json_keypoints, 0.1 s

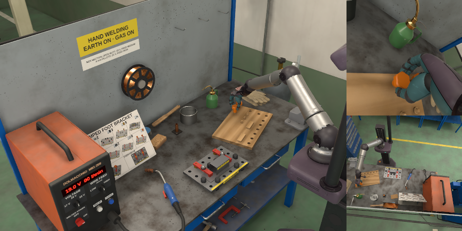R 744 -205 70, 0 0 -100, 97 -22 0, 34, tips 15 22 124, 24 71 125, 6 71 125, -10 41 57, -21 40 52. Base. Camera -437 1335 1332, 63 -54 -57, -67 -74 -5
{"arm": {"points": [743.9, -205.0, 189.6, 717.8, -198.5, 69.6, 770.1, -210.5, 69.6], "thumb": [15.2, 22.1, 124.2], "index": [23.9, 70.7, 125.3], "middle": [6.2, 70.8, 125.2], "ring": [-9.8, 40.9, 57.4], "little": [-21.5, 40.4, 52.5]}, "base": [0.0, 0.0, 0.000]}

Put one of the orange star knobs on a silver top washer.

{"arm": {"points": [742.9, -203.8, 217.0, 723.9, -198.9, 97.0, 762.0, -207.6, 96.9], "thumb": [18.2, 56.8, 111.3], "index": [21.8, 52.3, 119.4], "middle": [5.9, 52.3, 118.3], "ring": [-9.9, 41.0, 57.1], "little": [-21.1, 40.4, 52.5]}}
